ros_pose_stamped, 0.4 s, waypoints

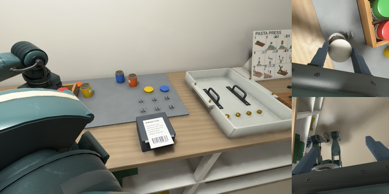R 391 -279 400, 0 0 -100, 0 -100 0, 110. L 96 582 115, -11 24 -96, 90 44 1, 51. Base. Head 45 39. Camera 90 60 454, 55 55 -63, 70 -71 0
right_pose: {position: {x: 0.3909, y: -0.2794, z: 0.3999}, orientation: {x: -1.000, y: 0.000, z: 0.000, w: 0.000}}
right_gripper: {position: 0.1100}
left_pose: {position: {x: 0.0957, y: 0.5817, z: 0.1147}, orientation: {x: -0.523, y: -0.841, z: -0.075, w: 0.113}}
left_gripper: {position: 0.0510}
base: {forward: 0.0000, left: 0.0000, turn_left: 0.000}
head: {pan: 0.779, tilt: 0.679}

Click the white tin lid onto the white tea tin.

right_pose: {position: {x: 0.3911, y: -0.2791, z: 0.3999}, orientation: {x: -1.000, y: 0.000, z: 0.000, w: 0.000}}
left_pose: {position: {x: 0.0959, y: 0.5820, z: 0.1143}, orientation: {x: -0.523, y: -0.841, z: -0.075, w: 0.113}}
left_gripper: {position: 0.0399}
base: {forward: -0.0090, left: 0.0059, turn_left: 0.000}
